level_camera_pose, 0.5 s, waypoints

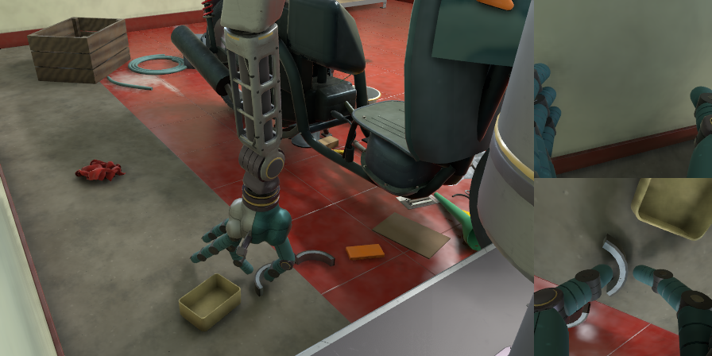R -19 809 907, -3 99 13, -94 -7 34, 30, tips 0 -30 232, 37 161 210, 0 28 234, -37 164 207. L 117 469 -32, -93 19 -30, -31 -3 95, 202, tips 0 120 232, 37 -117 234, 0 -117 234, -37 -117 234. Camera 853, 0 51 86, 100 0 0
R495702477497599513406493534030t500500500i500500500m500500500r500500500 L529617242407519470469497595202t500500500i500500500m500500500r500500500

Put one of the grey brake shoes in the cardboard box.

R495706478496599513406492534030i500505495m500501500
